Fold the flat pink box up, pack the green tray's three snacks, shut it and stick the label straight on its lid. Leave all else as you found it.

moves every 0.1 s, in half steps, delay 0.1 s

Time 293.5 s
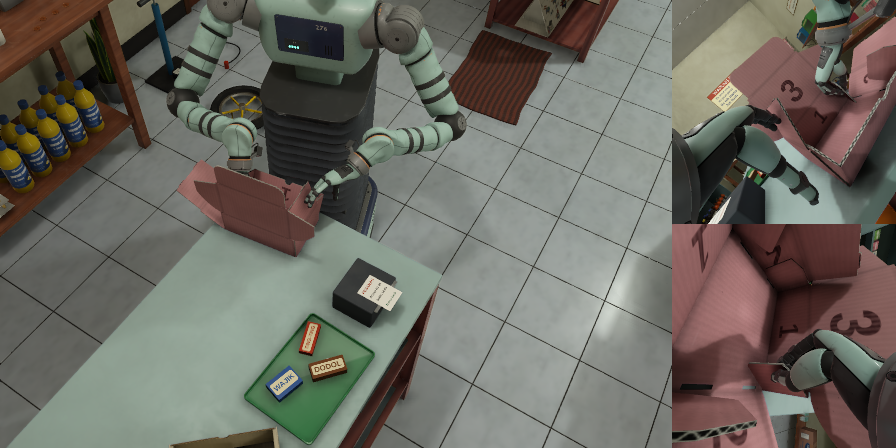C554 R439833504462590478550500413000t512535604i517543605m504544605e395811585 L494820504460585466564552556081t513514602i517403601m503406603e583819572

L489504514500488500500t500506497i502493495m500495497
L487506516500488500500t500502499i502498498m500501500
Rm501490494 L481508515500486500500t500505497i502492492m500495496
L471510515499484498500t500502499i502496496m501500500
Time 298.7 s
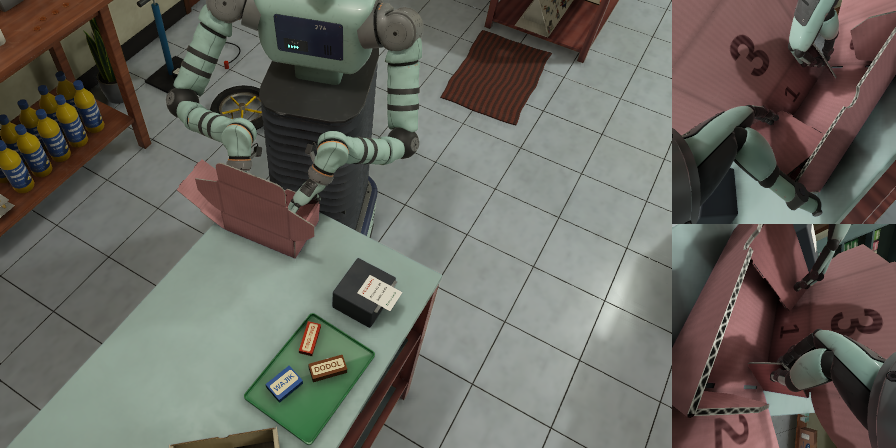C554 R439833504462590478550500414000t514534604i517543605m506544604e395811585 L483830501497600497570504571081t513522596i518399597m505396597e553821557

L520502502497532505500t500497502i500504502m498507503
L512500498497530505500t500494503i500505502m499505501
L505498496498528504500t500488505i499509504m500507502
L501498494500528503500t501479507i499515505m500510503
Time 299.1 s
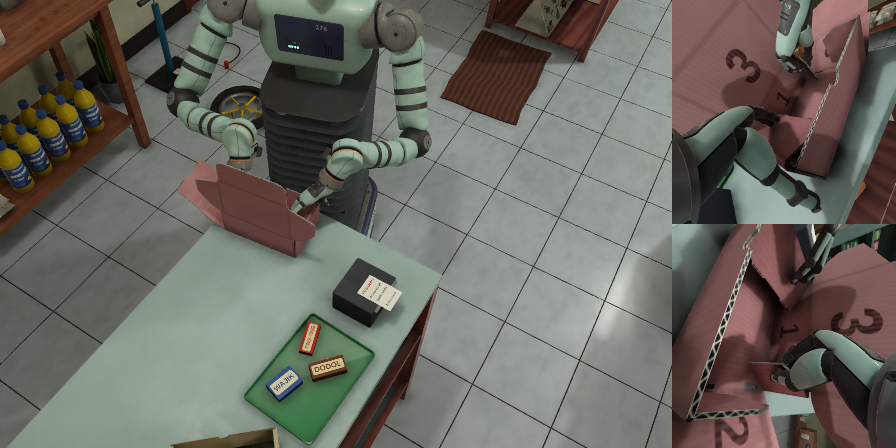C554 R439833504462590478550500414000t514534604i517543605m506544604e395811585 L486831500493600496585509552081t513517599i518404600m503399598e559819556

L499498496501528504500t501480505i499514504
L499498496501528504500t501476504i500516503m500511503
L501498494498528504500t500483502i500515504m500513504
L501496494498526504500t500480500i500516504m500513504
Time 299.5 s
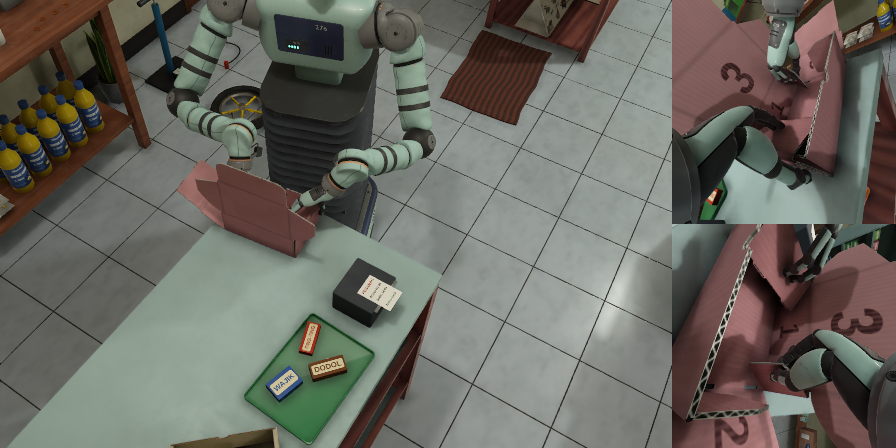C554 R439833504462590478550500414000t514534604i517543605m506544604e395811585 L485831499489599497594512532063t513491605i517420604m504410602e561816553

Rm498489495 L499496496500526503500t501481498i500516503m500511503e493490485
L499498496500528503500t501492500i500508502m500504502
L498496494500528503500t502486496i500516497m500516500
L498496494498526504500t501492498i500513497
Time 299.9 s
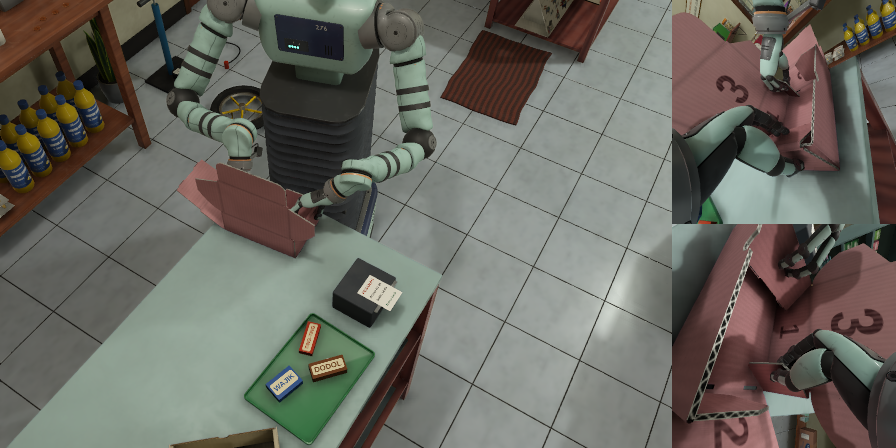C554 R439833504462590478550500414000t514534604i517543605m505544605e395811585 L485830497486599500598514512043t513482605i518431608m504422605e560814549

L499496496498526504500t501497499i500506499m500507500
L499496496500526503500t500501500i500494501m500493500
L499496496500524503500t500503501i500491502m500488500
L499498498498514501500i500495502
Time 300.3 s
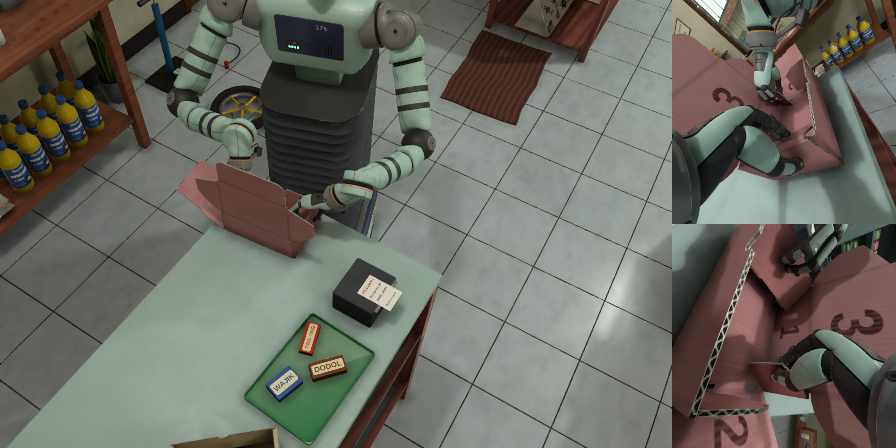C554 R439833504462590478550500414000t514534604i517543605m505544605e395811585 L485830496482598502598518492042t513482605i518431607m504424605e559811545

Li500496501m500496500
Lm500501500
Lm500503500
Lm500504500
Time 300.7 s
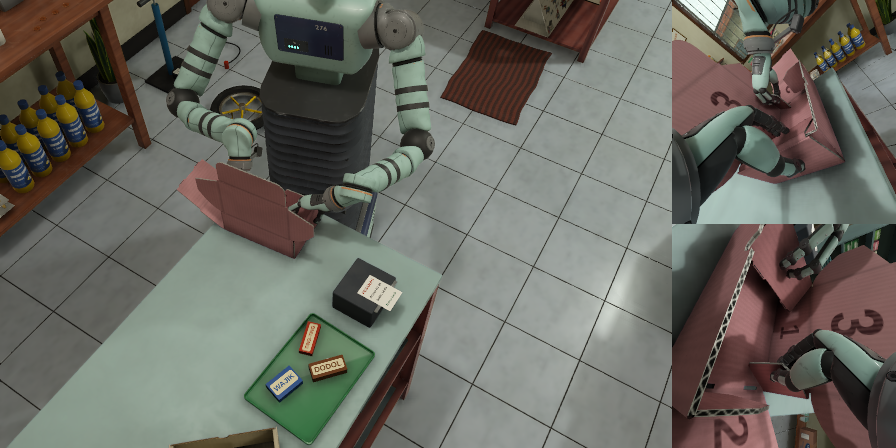C554 R439833504462590478550500414000t514534604i517543605m505544605e395811585 L485830496483598502598518490048t513484605i518427608m504421605e558810545

L499500498500502500500t500508499i500487497
L495504494500514497500m500505500
L491508489499524493500t500499499i500491498m500501500
L490510488498526494500t500488498i499502500m500502500
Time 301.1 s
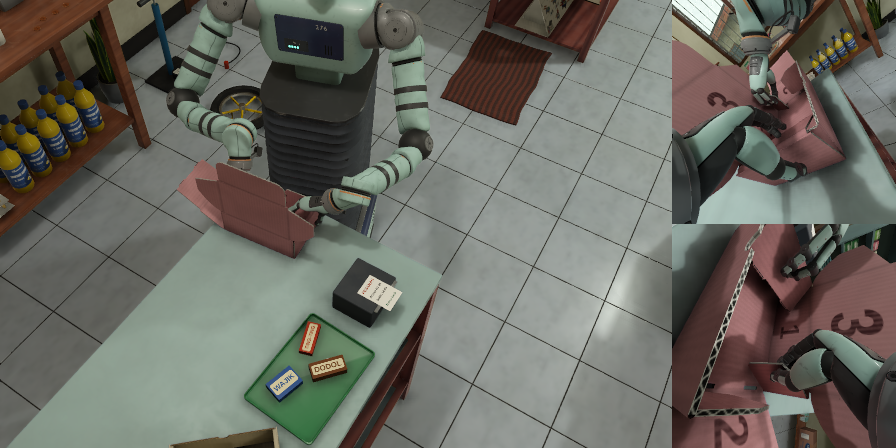C554 R439833504462590478550500414000t514534604i517543605m505544605e395811585 L484831495485599503597515480057t513489605i518415605m504424605e555808542

L488514492498524494500
L487522497496516488500
Ri498478487m499490494 L488532502495510484500
L490536503495510484500t500495500i500501501m500503501
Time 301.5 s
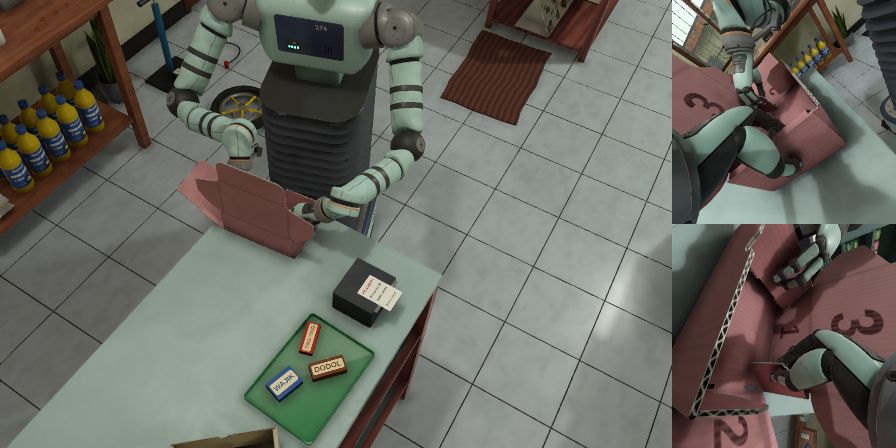C554 R439833504462590478550500414000t514534604i517543605m505544605e395811585 L482837493493600503594507467047t513481604i517420606m504424605e550805538

L491530505494508487500t501493499m500503500
Rm500492495 L497516503495504491500t501491499i500503501
L501504502t501490498
R500506503 L504500499t501490498i500503500m500503500
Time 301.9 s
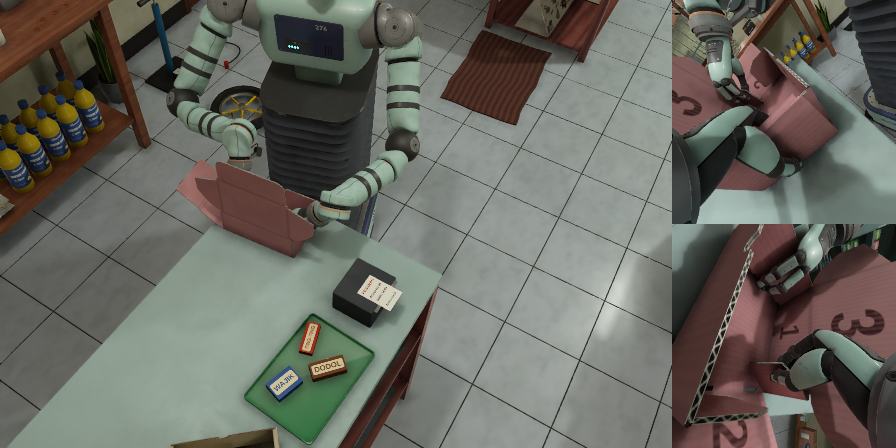C554 R439833504462590478550500413000t514534604i518543605m504544604e395811585 L482841493500600500593500463043t513479604i517422607m504425605e547804538

L504500499t501490498i500503500
Rt507532481m500493497 L504498499t501490498i500503500m500505500
L506498501t501490498i500504500m500505500
Lt500490498i500504500m500506500
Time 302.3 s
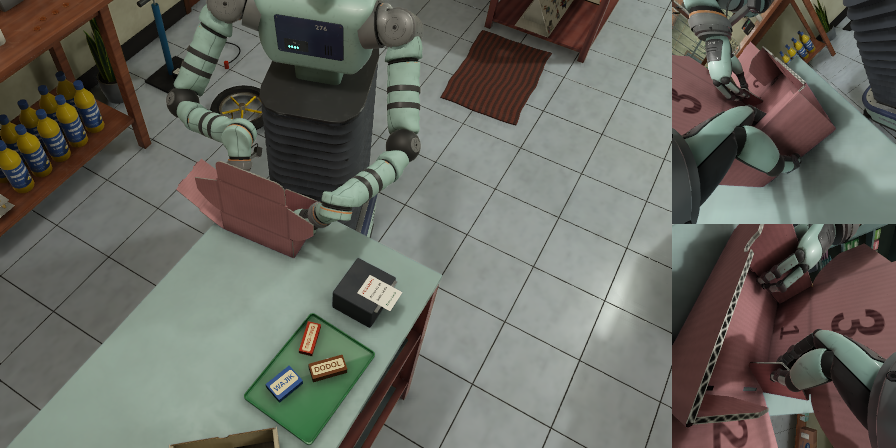C554 R439833504462590478550500413000t514534604i518543605m503544604e395811585 L483841493500600500593500463035t513474603i517426607m504427605e548804538

L503498500t500490497i500505499m500507499
L503498500t501489497i500505500m500507499
L503498500t501488496i500505499m500507499
Lt501487496i500505499m500507499
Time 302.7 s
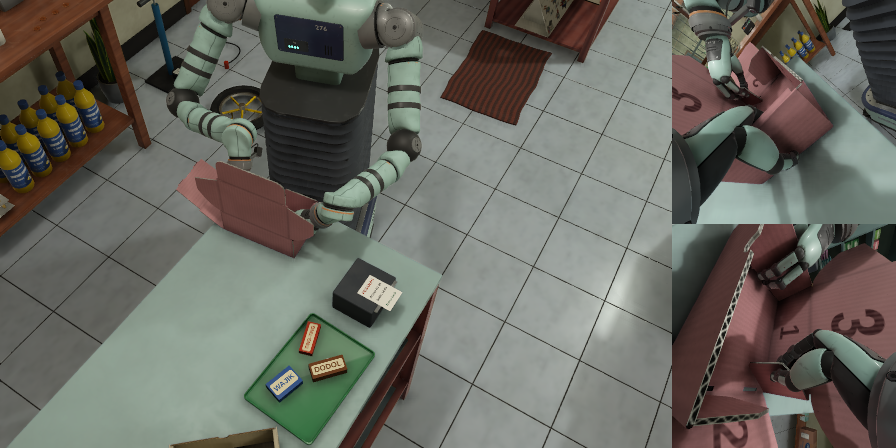C554 R439833504462590478550500413000t514534604i518543605m503544605e395811585 L484841492500600500593500463026t514470602i517432607m504432605e548804538

Lt501487496i500505499
Lt501483494i500509498m500510498
Lt501482494i500509498m500510498
Lt501482493i500509498m500510498
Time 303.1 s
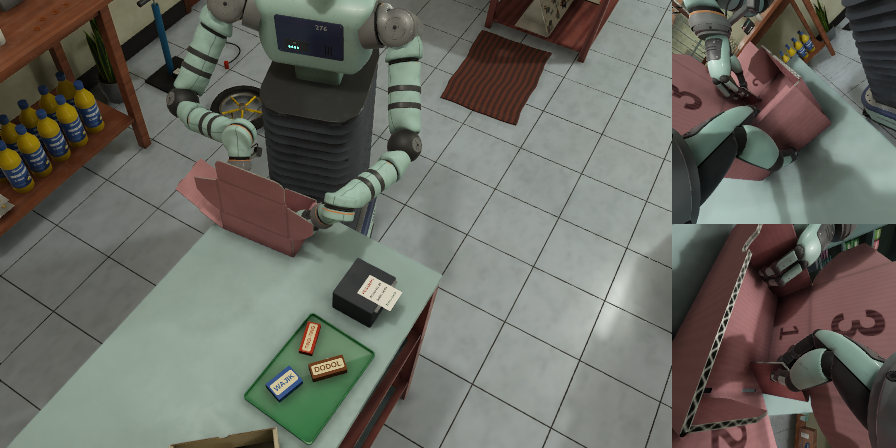C554 R439833504462590478550500413000t514534604i518544605m503543604e395811585 L484841492501600500593499463015t514466602i517439605m504438604e549804538

Lt501480492i500507498m500509498
Lt501478490i500507498m500508498
Lt501477489i500506498m500508498
Lt501476488i500507499m500508498
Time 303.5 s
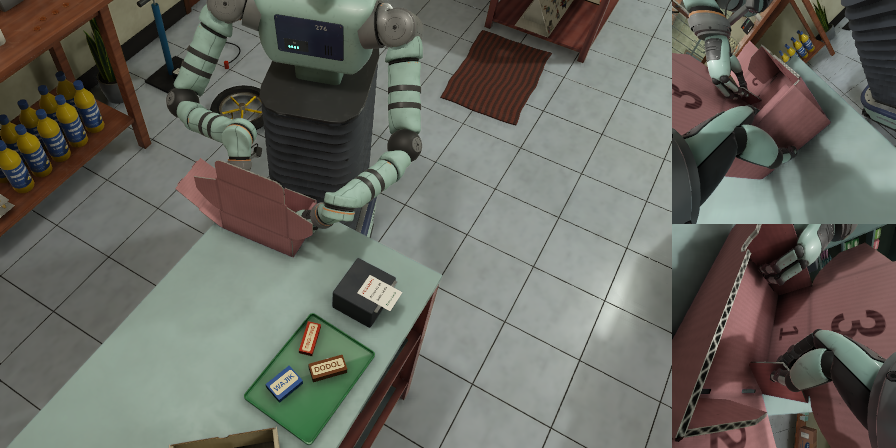C554 R439833504461590478550500413000t514534604i518544605m503543604e395811585 L484841492501600499593499463009t514464603i517443604m504442604e549804538

Lt501475488i500506499
Lt502475487i500505499
Lt502472485i500507498m500508498
L494498502503498503500t501481491i500504499m500505498
Rt506532481m501495497 L492498506503498507500t500496498i500501499m500501499
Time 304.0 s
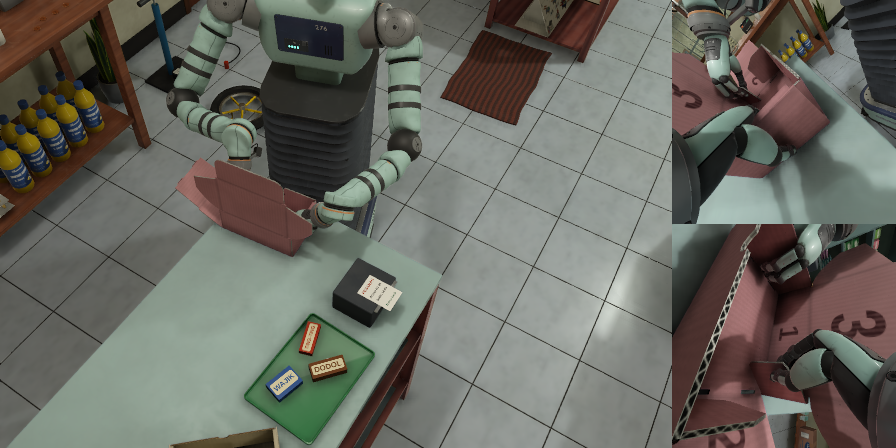C554 R439833504461590478550500413000t514534604i518544605m503543604e395811585 L484841492502600499593498463004t514462603i517446604m504445604e549804538

L489500509505498509500t500501500i500499500m500499500
L488500510503498507500t500501499i500498500m500498500
L492500509502498509500t500492497i500499501m500500501
L498500504504500512500t502477490i500508498m500505499
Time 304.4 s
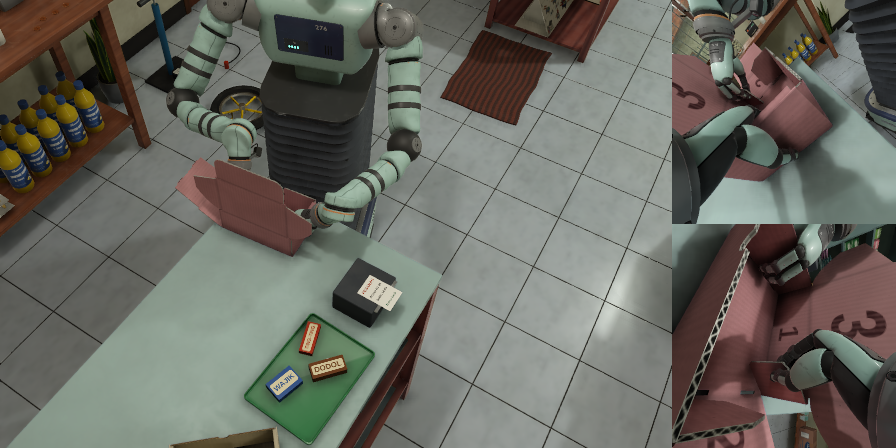C554 R439833504461590478550500413000t514534604i518544605m503543604e395811585 L483841493497600501593503464013t513471605i517445603m504444604e549805539

L503498500506500513500t505465481i500517494m500509497
L504498499506498513500t505465480i500517494m500509497
L504498499506498513500t505466480i499512495
L504500499m500504498
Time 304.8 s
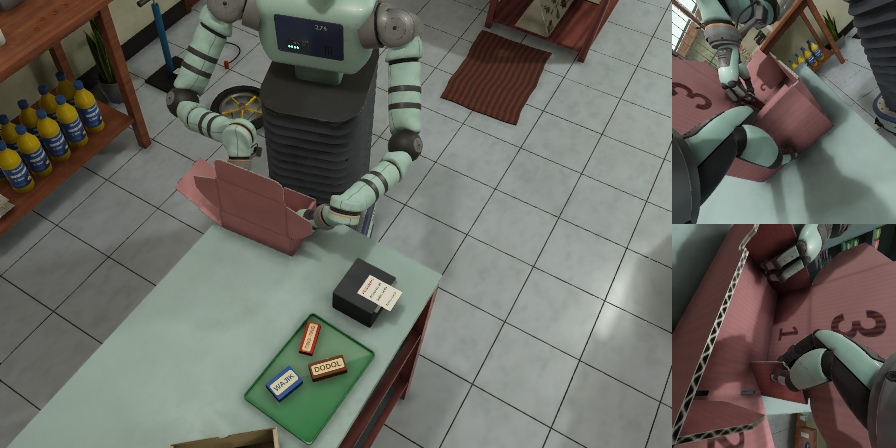C554 R439833504462590478550500413000t514534604i518544605m503543604e395811585 L483841493489599504593512464004t513468604i518452603m504450603e550806540

L503500500502500506500m500505498
hold
Lt505468481i501514494
Rt505532481m501494497 Lm501507497
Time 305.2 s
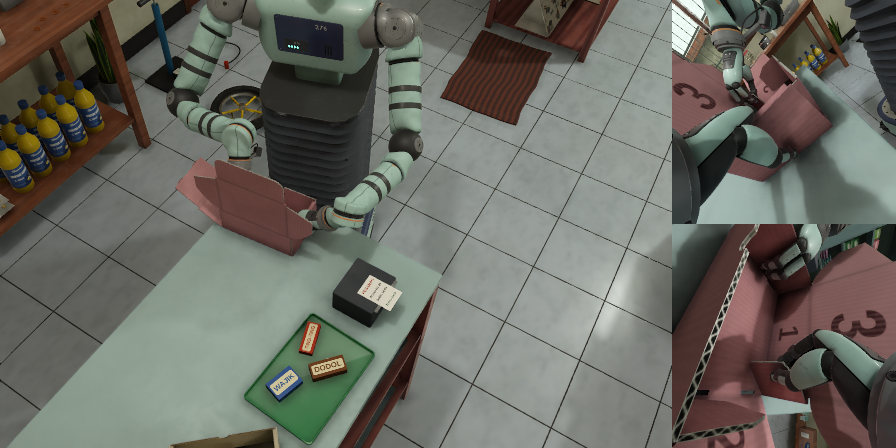C554 R439833504462590478550500413000t514534604i518544605m503543604e395811585 L484841493487599506592515464004t513466604i516450603m503448604e550806540

hold
L498500501499500498500
L497504503496500488500
Rm500493496 L497506503494500487500t502478490i499509496m500505498
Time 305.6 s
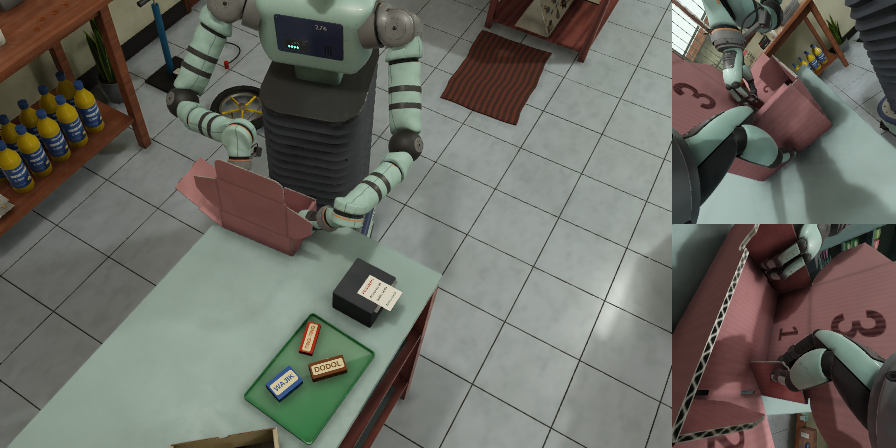C554 R439833504461590478550500413000t514534604i518544605m504543604e395811585 L484841493489599504592512464004t513465604i518450603m504448604e550805539

L500504503499500496500t500495498i500502499m500501499
L503500500503498503500t500501500i500499500m500499500
L509496498t500501500
L512496496501500502500t500501499i500498500m500498500
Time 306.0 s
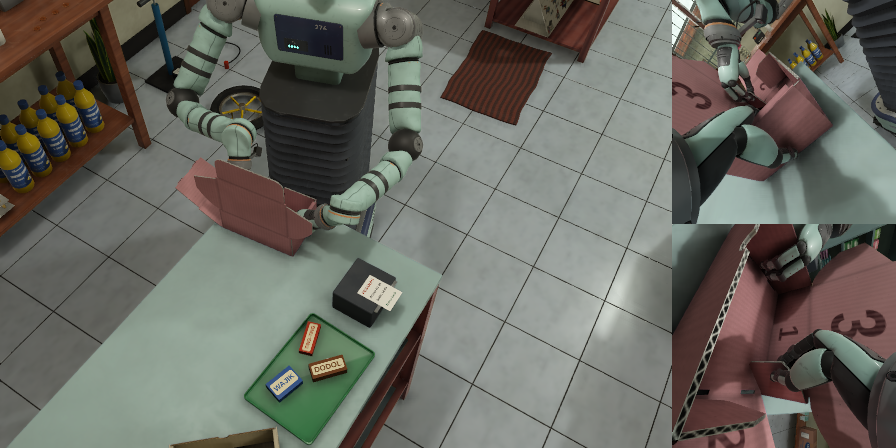C554 R439833504462590478550500413000t514534604i518544605m504543604e395811585 L484841493491600504593510464008t513468604i518449603m504447604e550805539

L510506497t500502499i500498500m500498500
L506514501t500510500i500492501m500492501e491508508
L501516502t500517500i500483501m500485501
L503520500500500500500t500521501i500479501m499482501
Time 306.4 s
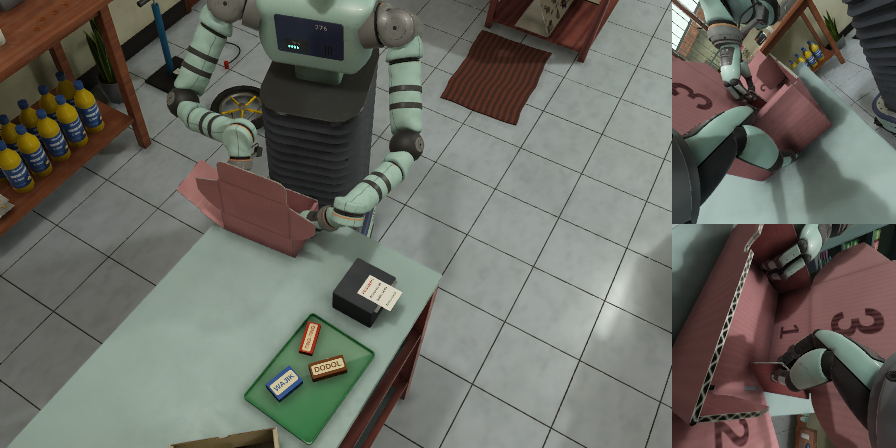C554 R439833504462590478550500413000t513535604i518544605m504544605e395811585 L485841492490599504593510464019t513473604i518443604m504442604e549806539

L503520500t500521501i500480501m499481501
L506524501t500520500i500482500m499482500
Rm500490495 L506526501t500518499i500483497m500482499
L506528501t500518497i499483494m500482496
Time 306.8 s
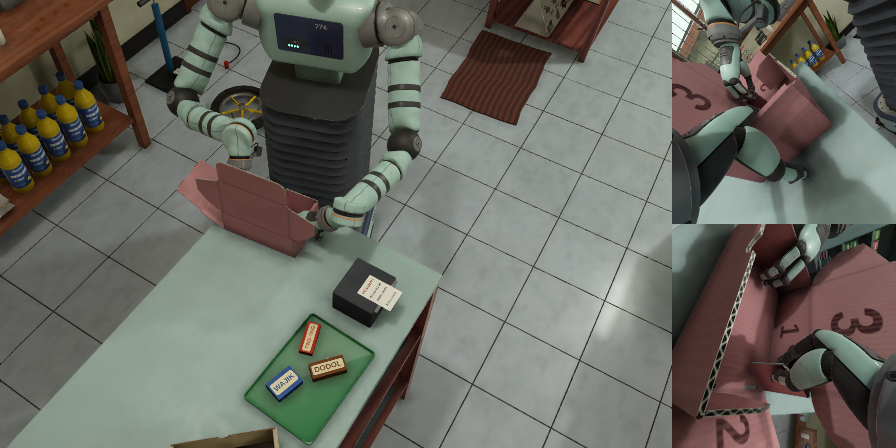C554 R439833504462590478550500413000t513535604i518544605m504545605e395811585 L485841492490599503593511464068t513498605i518417605m503418606e549806539

Lt500516495i499485492m500485494
Lt500512495i500491495m500492495
Li500498499m500498499
Li500502501m500501501
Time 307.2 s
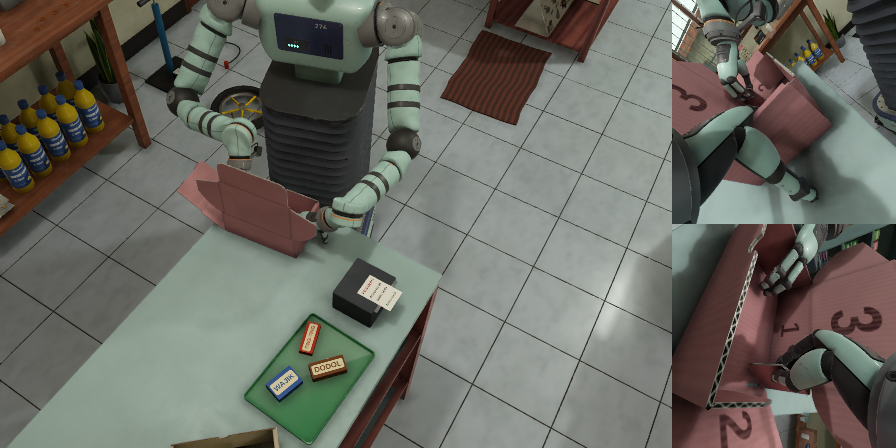C554 R439833504462590478550500414000t513535604i518543605m505545605e395811585 L485842492491600503593510464081t513516600i518401598m503402600e548806540

L507522499t500501500i500503502
L507526499
L507528499
hold
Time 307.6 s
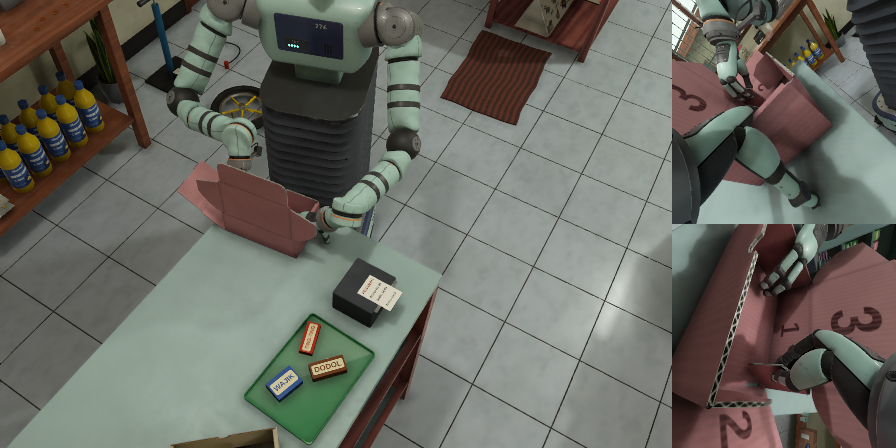C554 R439833504462590477550500414000t513535604i518543605m505545605e395811585 L484843492491600503593510464081t513518600i518404600m503403601e548806540

Ri497479488m500488494
hold
Rm499487493
Rm497485491
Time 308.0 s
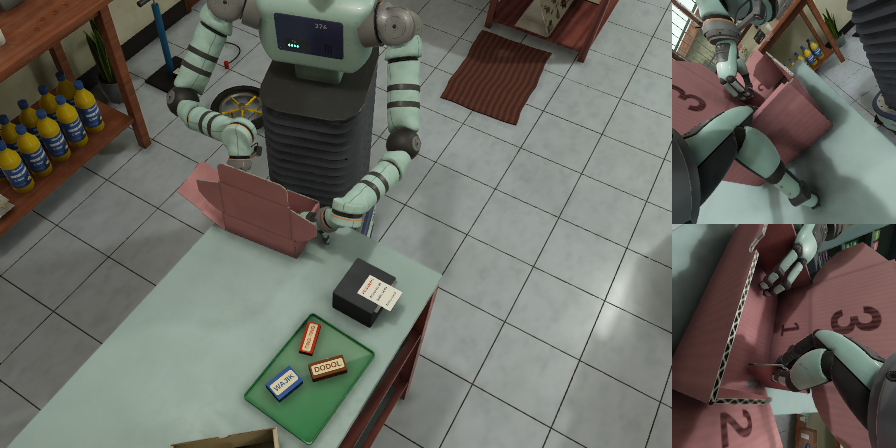C554 R439833504462590477550500414000t513534604i518543605m508545605e395811585 L484843492491600503593510464081t513518600i518404600m503403601e548806540

Rm498487492 L508514501
Rt508532481m502491495 L508478501
L507440499
Rm500489494 L501416502
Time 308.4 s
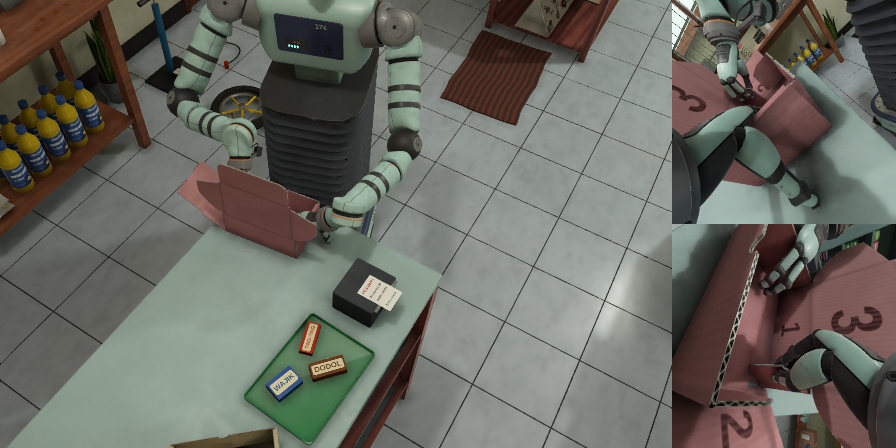C554 R439833503462590478550500414000t513534604i518543605m504545605e395811585 L486837492491600504593510464081t513518600i518404600m503403601e551804538

L498416507t500496501i500503502m500504502
L489422509t500491504i500509505m500509504
Rm498487492 L483436511501496502500t500489505i500512505m500512504
L486466514507484502500i500513503m500511502
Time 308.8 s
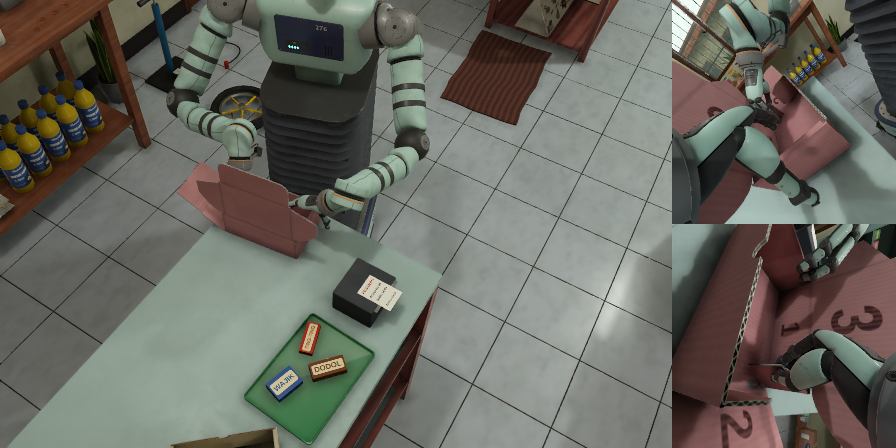C554 R439833504462590478550500413000t513534604i518543605m507545605e395811585 L484822493491599503593510464081t513513602i518409603m503409604e553799534

L493488516510472502500t500490502i500510501m500511501
Rt508532481m500489494 L497496518511466501500t500492501i500510500m500512500
L495498519511466501500t500492500i500512500m500512500
L494498518513468503500t500490500i500512500m500512500e509524521
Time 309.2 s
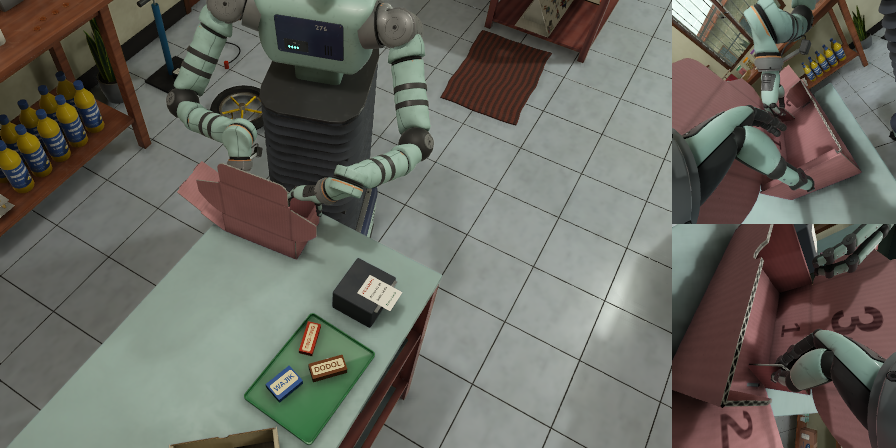C554 R439833504462590478550500414000t513534604i518543605m507545604e395811585 L482819496488599508598513486065t513501605i518424605m503424605e557802538

Rm497485491 L495498517511468504500t500490500i500512500m500512500
L494498518510468502500t500490500i500511500m500512500
L494498518511468501500t500491500i500505500m500506500
Rt508532481m500489494 L494498518511466501500t500491500i500505500m500505500
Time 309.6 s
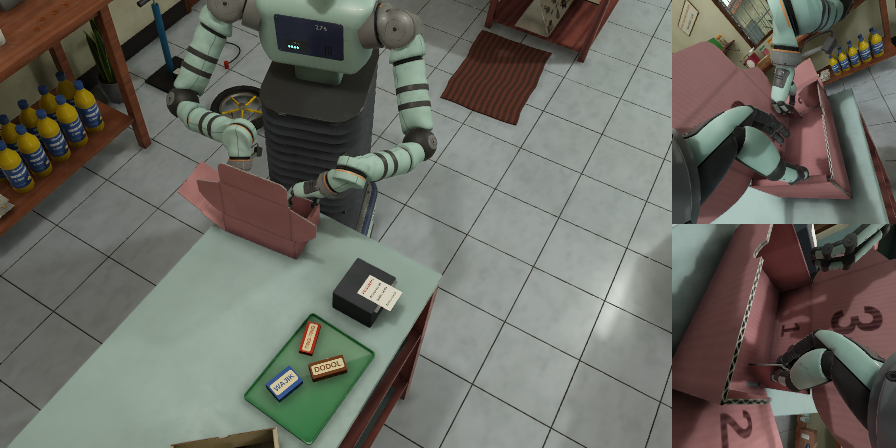C554 R439833504462590478550500414000t513534604i518543605m504545604e395811585 L481819500484598513598515512039t513490605i518438605m503438606e560806542

Rm500491495 L494496518511466501500t500501500i500502500m500502500
Rm500490494 L495498519511468501500t501491498i500509498m500506498
Rm499488493 L497498518510468502500t500497500i500501500m500501500
Rm500490495 L495498517510468502500t500493499i500503500m500502500e501520520
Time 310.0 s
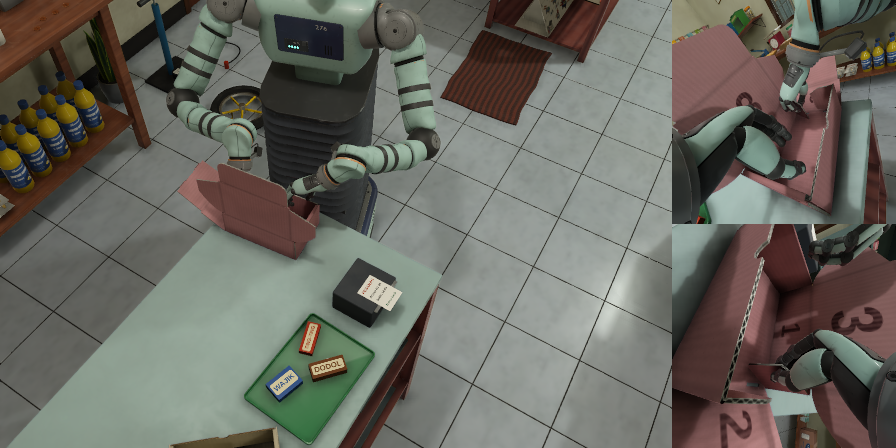C554 R439833504462590478550500414000t513534604i518543605m504545605e395811585 L479819504479596517591513538027t513483604i518444605m503443605e563810546

Rm500489494 L494496518511468501500t500499500i500496501m500497501
L494496518511468501500t500499500i500498500m500498500
L494498518511466501500
Rt508532481m497485491 L494498518510466502500i500499500
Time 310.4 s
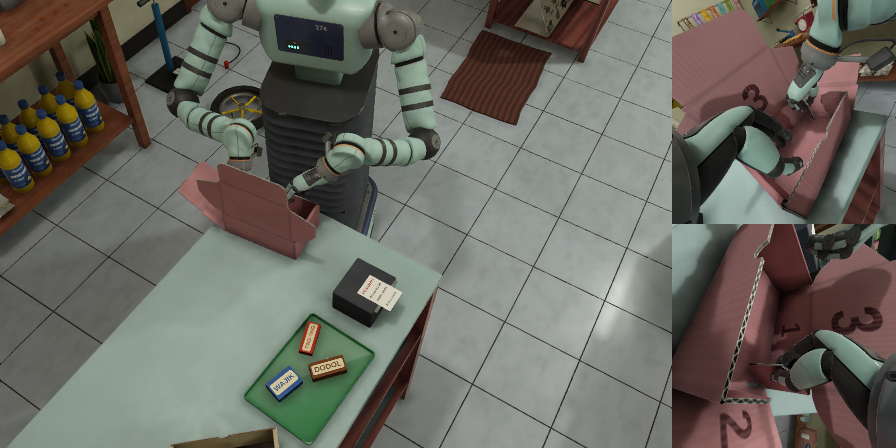C554 R439833504462590478550500413000t513534604i518543605m508544604e395811585 L478818508473595518578510561026t513480604i518442605m503441605e563813549

L495496519510468502500
L495496519511468501500
Rm499489494 L495496519511468501500e486516514
L494498518511468501500
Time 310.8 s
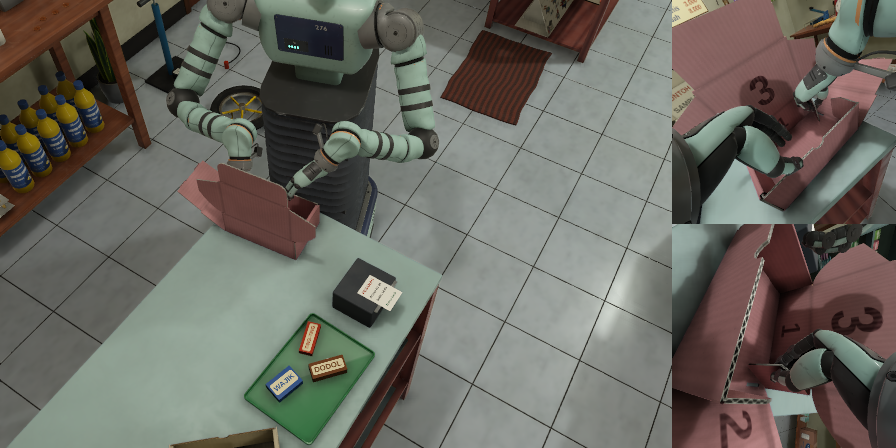C554 R439833504462590478550500414000t513534604i518543605m504545605e395811585 L477818511467593518560506580027t513480604i518441605m503441605e562816553

Rm501491496 L495498517510470502500
Rm502495498 L498496510
L498496504502496499500
Rm501491495
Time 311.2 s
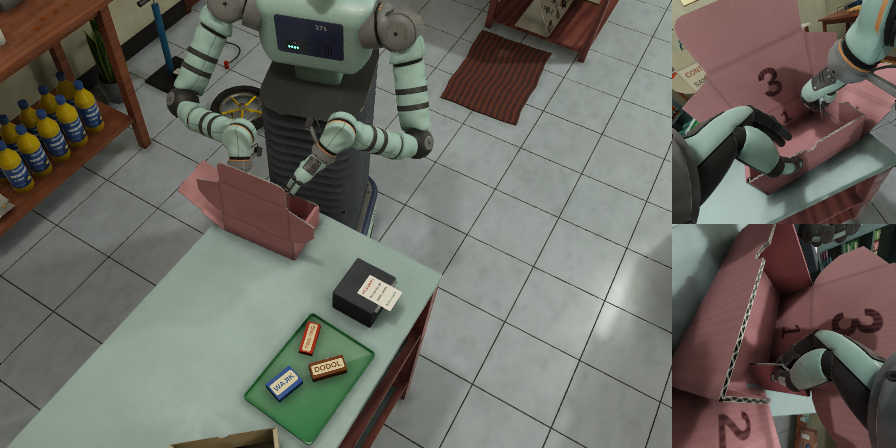C554 R439833504462590478550500414000t513534604i518543605m503545605e395811585 L476818514463591517546502589027t513480604i518441605m503441605e560818554

hold
hold
hold
L501500502
hold
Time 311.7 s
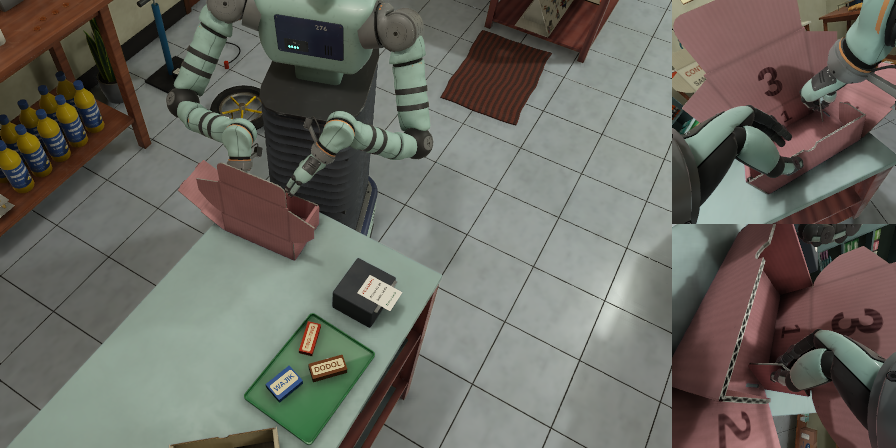C554 R439833504462590478550500413000t513534604i518543605m503545605e395811585 L476818514463591518546501589027t513480604i518441605m503441605e560818554

hold
L508516491500502500500
L513536481500504500500
L508546488
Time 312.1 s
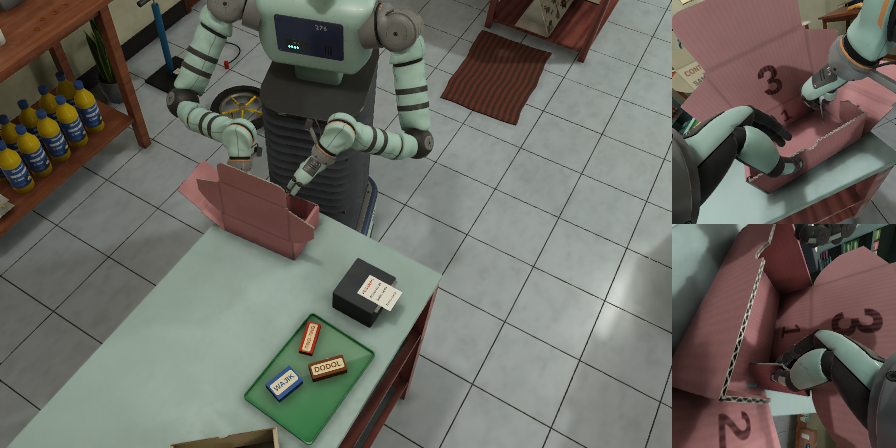C554 R439833504462590478550500414000t513534604i518543605m503545605e395811585 L477821512464591518547501588027t513480604i518441605m503441605e561818556

L503544497t500497500i500503500m500503500
L501528502t500495500i500505500m500505500
L498510501i500505500
Lt500496500i500505500m500505500
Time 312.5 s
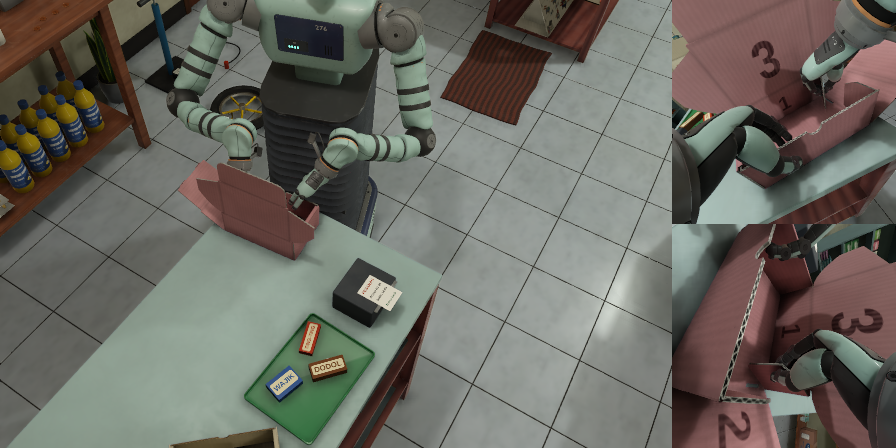C554 R439833504462590478550500413000t513534604i518543605m503545605e395811585 L478829511464591518547501588020t513477604i518445605m503444605e562821559

L501498502t500496500i500505500m500505500
Lt500496500i500505500m500505500
Lt500496500i500505500m500505500
Lt500496500i500505500m500505500
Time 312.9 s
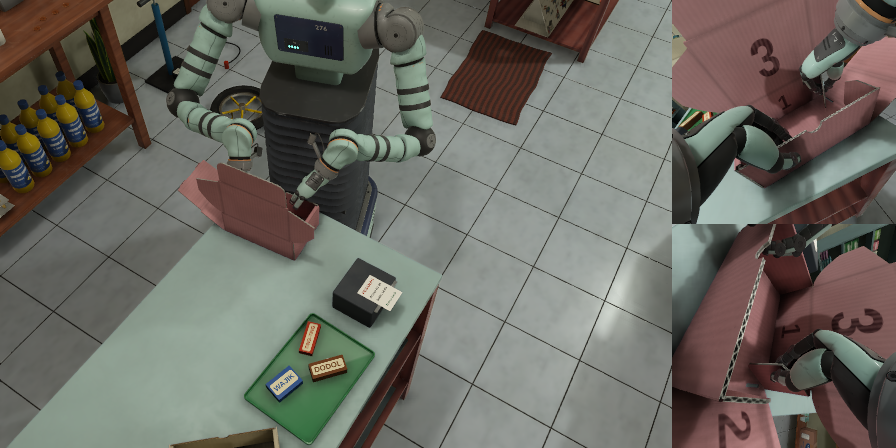C554 R439833504462590478550500414000t513534604i518543605m503545605e395811585 L478829511464591518547501588009t513472605i518451606m503450605e562821559

Lt499496500i500506500m500505500
Lt499495500m500505500
Rt506525488i498484492m501493497 Lt500495500i500500499m500503500
Rt502509497i499494498m500498499 L500500503t500495500i500499499m500500499
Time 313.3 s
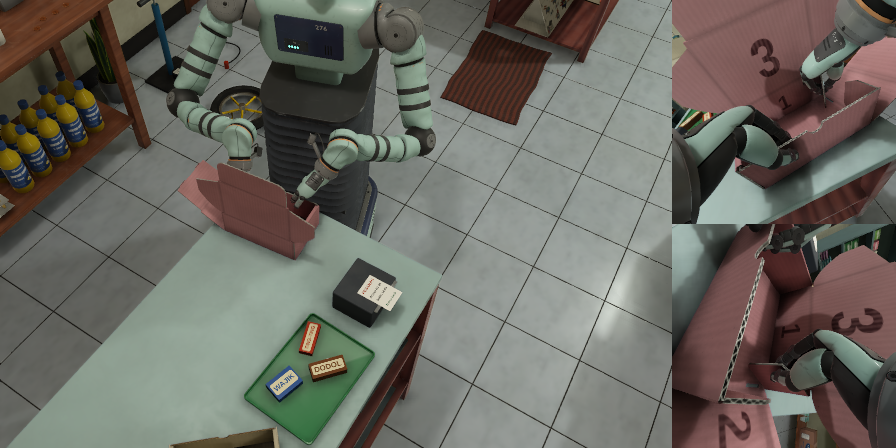C554 R439833504462590478550500414000t513534604i518543605m503545605e395811585 L478829511464591518547501588001t513468605i518454606m503455606e562821559

R497504503t500499500i500501500m500501500 L500504503t501493497i499507497m500503498
R497502503t500499500i501501500m500501500 Lt502481491i499517494m501508496
R498496501t501499500i500502500m500502500 L500500500t504471483i498524489m501513494
R501462504t501499500i500502500m500502500 Lt504468481i499525487m501513493
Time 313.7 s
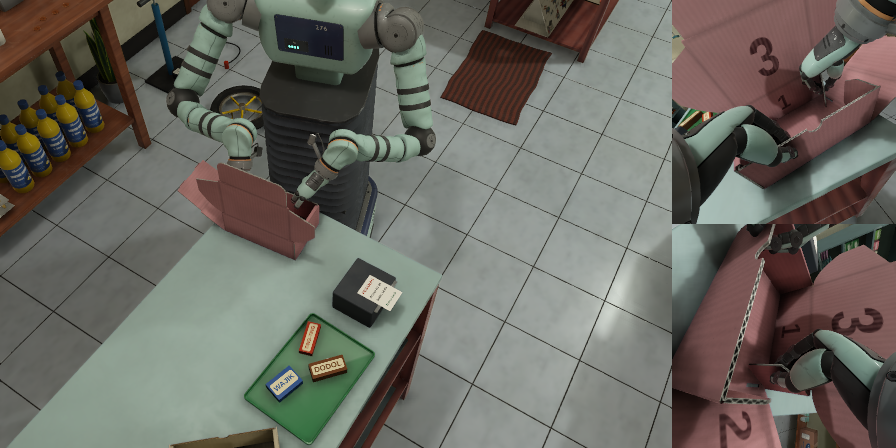C554 R439833504462590478550500413001t513532604i518545605m502546605e395811585 L478830511464591518547501588000t513466604i515456605m504456605e562821560

R504426512t500495500i500506500m500506500 L501500502m500511494
R507410515t500488500i500511500m500511500 L501504502502500499500t504468480i499523487
R506414513i500512500m501510500 L500508500504500499500
R503446507 L497508500504500499500
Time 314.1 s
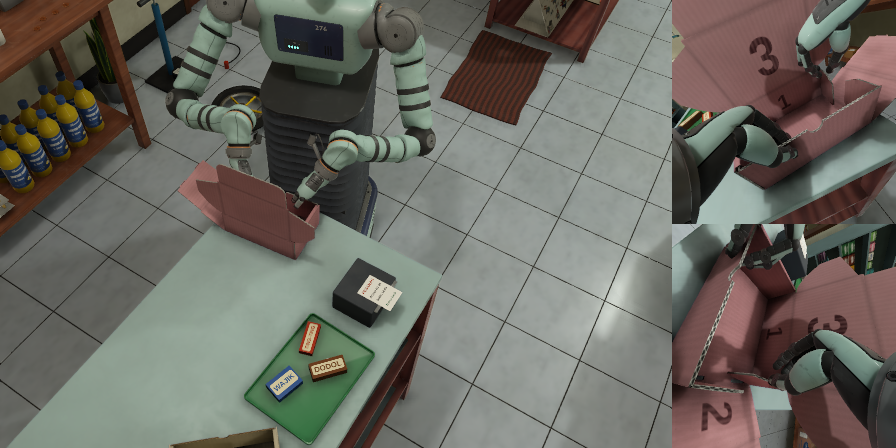C554 R440818506462590478550500413016t513525605i518553605m502555605e396808580 L478830511464591519547500588000t514466604i518457605m505457605e562820559

R501482502
Rt500499500
hold
hold
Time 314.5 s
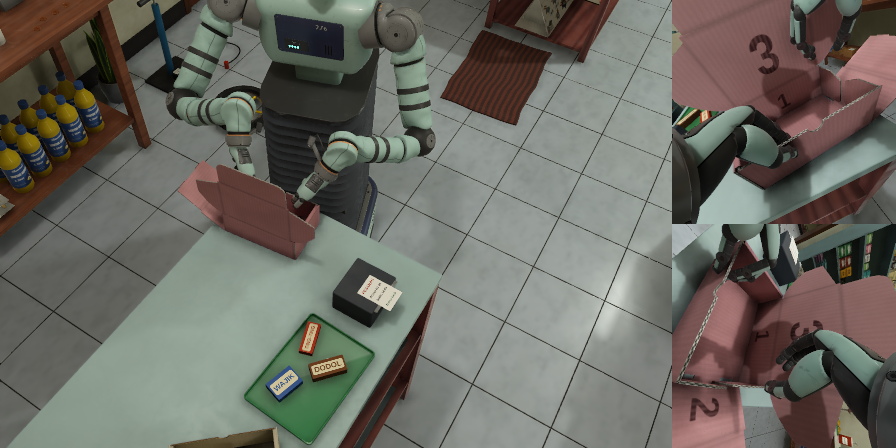C554 R440814507462590479550501413027t513519604i518559605m503559605e396807578 L477830511464591520547499588000t514466604i517457605m506457604e562820559

hold
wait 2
R497498500
hold
R500498500
